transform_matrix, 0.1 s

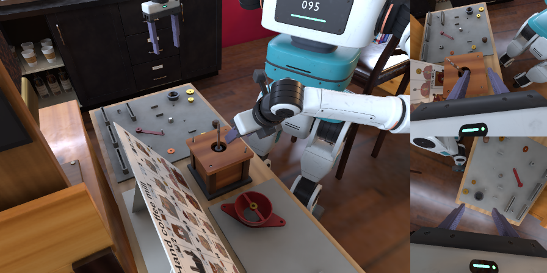R 242 -485 1025, -1 0 -100, 98 -20 -1, 82. L 428 -29 942, -23 -53 -82, -91 41 -1, 55. Base. Camera 933 272 1455, -57 -48 -66, -62 78 -3
right matrix: 0.200 0.980 -0.008 0.242 0.980 -0.200 0.005 -0.485 0.003 -0.008 -1.000 1.025; gripper: 0.082
left matrix: -0.341 -0.911 -0.232 0.428 -0.740 0.412 -0.531 -0.029 0.579 -0.010 -0.815 0.942; gripper: 0.055
base: 0.000 0.000 0.000

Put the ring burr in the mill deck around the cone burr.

right matrix: 0.051 0.999 -0.002 0.242 0.999 -0.051 0.002 -0.485 0.002 -0.002 -1.000 0.979
left matrix: -0.417 -0.882 -0.218 0.442 -0.737 0.469 -0.486 -0.004 0.531 -0.042 -0.846 0.956; gripper: 0.095
